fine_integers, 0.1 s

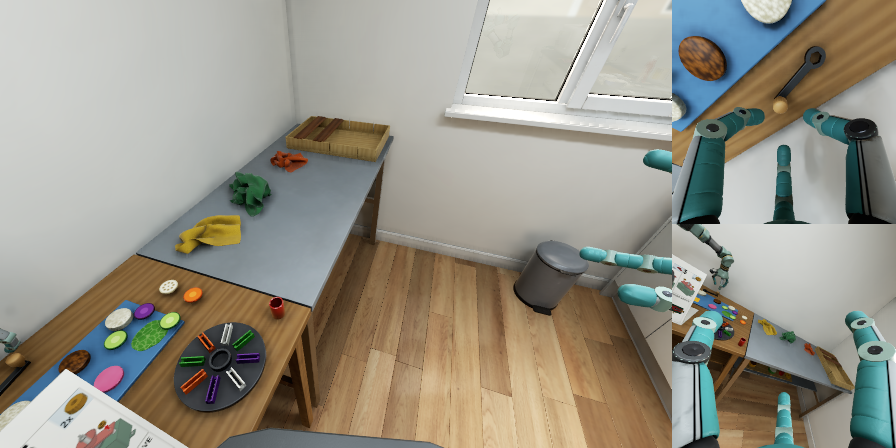R 361 -289 463, 44 90 -7, 90 -43 10, 142, tips 0 -82 147, 71 41 147, -71 41 147. L 349 738 102, 7 14 -99, -92 38 -1, 52, tips 0 34 147, 29 -17 147, -30 -17 147. Base. Camera 108 8 669, 77 6 -63, 7 -100 0
36069,-28881,46284,-15717,-10882,-15544,14210,0,-8184,14667,7070,4081,14674,-7073,4081,14673,34881,73754,10182,-16705,24937,1138,5160,0,3361,14651,2891,-1719,14682,-2954,-1712,14655,0,0,0

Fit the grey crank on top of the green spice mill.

36154,-28856,46265,-15708,-10873,-15550,14210,0,-8180,14669,7068,4079,14675,-7068,4079,14675,34709,74577,7853,-17499,25417,655,5150,0,3310,14589,2912,-1720,14681,-2940,-1714,14661,0,-4,1
